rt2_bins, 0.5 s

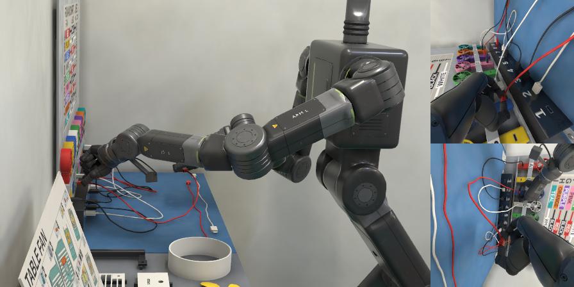R 407 -166 105, 38 -66 -65, 87 50 0, 5, tips 17 33 106, 18 61 108, 7 46 62, -10 43 56, -22 42 51. L 686 -28 104, 76 -1 -65, 5 100 4, 2, tips 19 -34 106, 18 -58 109, 7 -45 62, -10 -43 55, -23 -42 51. Base. Camera 588 1566 601, -15 -96 -23, -99 14 6

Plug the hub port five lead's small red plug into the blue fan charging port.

0 128 128 128 128 128 128 255 128 128 128 128 128 128 128 128 128 128 128 128 128 128 128 130 129 129 130 127 128 255 128 128 128 128 128 128 128 128 128 128 128 128 128 128 128 128 128 128
